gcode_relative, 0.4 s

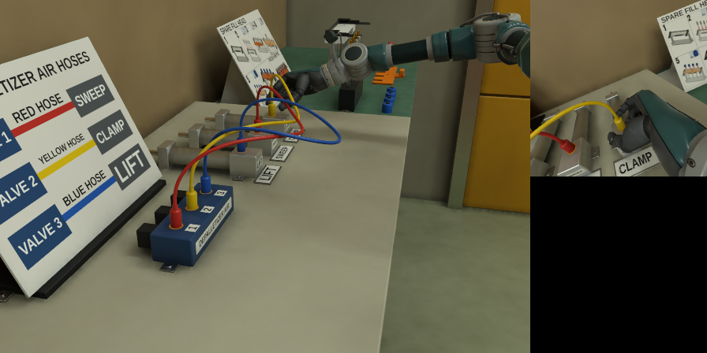R 631 -449 933, 47 68 -57, 83 -55 3, 18, tips 15 24 124, 17 70 125, 6 43 74, -10 40 66, -21 39 60. Base. Camera 292 834 1332, 25 -88 -41, -96 -27 -1

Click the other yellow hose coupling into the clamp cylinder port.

G91 G1 X0.7 Y0.7 Z6.7 A0.0 B0.0 C0.0 S16.6
M100 (index) -1.1 -0.6 0.2
